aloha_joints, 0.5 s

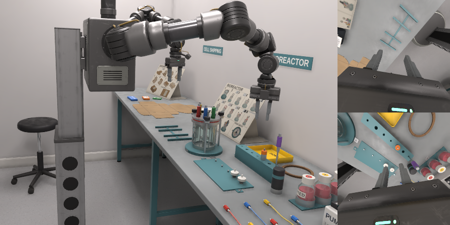R joints 108 27 -127 75 -66 23 84, 621 -322 250, 0 0 -100, 80 -60 0, 30. L joints 122 43 -121 121 -72 15 97, 455 306 308, 0 0 -100, -92 -39 0, 60. Torso joints 806. Base. Camera -116 -1385 552, 30 92 -24, 95 -30 5
[2.127, 0.755, -2.105, 2.117, -1.250, 0.269, 1.698, 0.54, 1.891, 0.479, -2.221, 1.304, -1.156, 0.405, 1.465, 0.27, 0.806, 0.000, 0.000, 0.000]

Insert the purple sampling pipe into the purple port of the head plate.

[2.126, 0.756, -2.105, 2.119, -1.249, 0.268, 1.699, 0.54, 1.805, 0.472, -2.275, 0.972, -1.174, 0.497, 1.308, 0.30, 0.807, 0.000, 0.000, 0.000]
